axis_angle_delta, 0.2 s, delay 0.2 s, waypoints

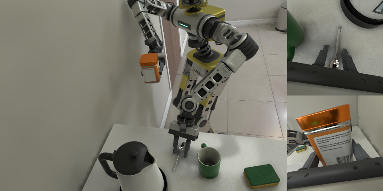R 464 214 218, 61 78 -9, 79 -62 0, 73. L 548 522 19, 49 30 -82, 53 -85 0, 36. Camera 785 940 768, -25 -72 -65, -86 48 -19

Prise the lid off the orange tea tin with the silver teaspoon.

right position: 0.0 0.0 0.0; rotation: -0.08 -0.19 0.98 0.4; gripper: 6.3
left position: 0.0 0.0 0.0; rotation: 0.21 0.10 0.97 0.6
